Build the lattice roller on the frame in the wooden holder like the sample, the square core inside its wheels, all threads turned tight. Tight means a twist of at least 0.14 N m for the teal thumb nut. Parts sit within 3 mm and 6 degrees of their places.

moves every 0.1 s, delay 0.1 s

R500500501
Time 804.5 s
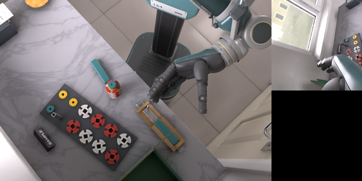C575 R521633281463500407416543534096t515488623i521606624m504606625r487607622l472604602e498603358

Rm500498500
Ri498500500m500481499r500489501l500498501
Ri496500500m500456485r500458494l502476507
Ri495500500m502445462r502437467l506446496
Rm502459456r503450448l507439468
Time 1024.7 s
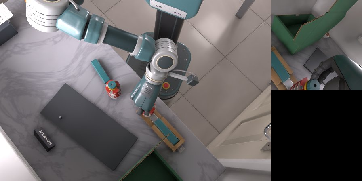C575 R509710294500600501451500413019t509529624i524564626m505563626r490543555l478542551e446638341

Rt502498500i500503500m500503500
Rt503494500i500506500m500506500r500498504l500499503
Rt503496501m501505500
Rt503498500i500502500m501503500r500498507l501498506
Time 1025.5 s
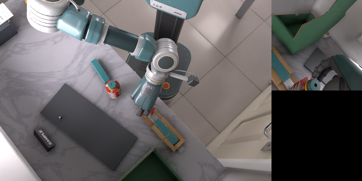C575 R509710294500600501450501413033t514523624i524571625m506571625r490541563l478540557e446638341

R501483500498502498500t501483500i500516500m500516500r500500502
R501484501497503496500t500483500i500517500m500517500r500500502l500500501
R501485501496505494500
R501486501495507491500
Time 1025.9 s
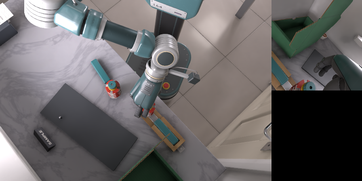C575 R509704294504600498448500415073t515503624i524591625m506591626r490541566l478540559e444636344

R501486501493509489500l501499501
R501486501491510488500
R501487501490510489500
R501488501490510489500
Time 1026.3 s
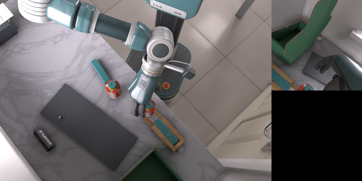C575 R510699294517598487439500421080t515499624i524594625m506595626r490541566l479539560e440636347

R501488501490510489500
R501488501490510489500e493499507
R501488501489510490500
R502488501489510490500
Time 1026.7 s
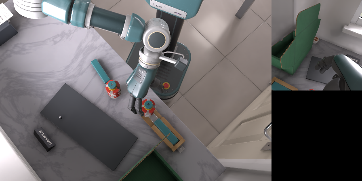C575 R510693293530590468427500432080t515499624i524594625m506595626r490540566l479539560e437636350

R502488501489510490500
R501488501489510491500
R501488502489509493500
R502489501490508494500
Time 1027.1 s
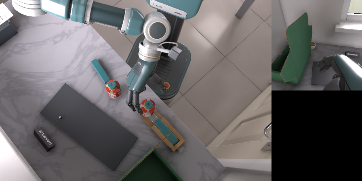C575 R510687293536579449418501443080t515499624i524594625m506595626r490540566l479539560e436636350

R502492501493506496500
R502495500496504497500
R501497501
R501499501499500500500
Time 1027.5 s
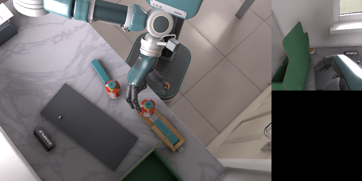C575 R510684293536572440414500449080t515499624i524594625m506595626r490540566l479539560e437635350

hold
R502500500
hold
hold
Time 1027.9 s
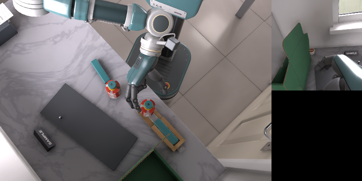C575 R510684293536571439414500449080t515499624i524594625m506595626r490540566l479539560e437635350

hold
hold
hold
hold
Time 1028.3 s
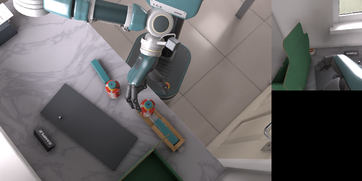C575 R510684293536571439414500449080t515499624i524594625m506595626r490540566l479539560e437635350

hold
hold
hold
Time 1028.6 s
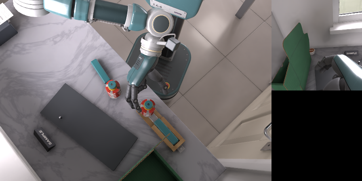C575 R510684293536571439414500449080t515499624i524594625m506595626r490540566l479539560e437635350

hold
hold
hold
hold
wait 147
done
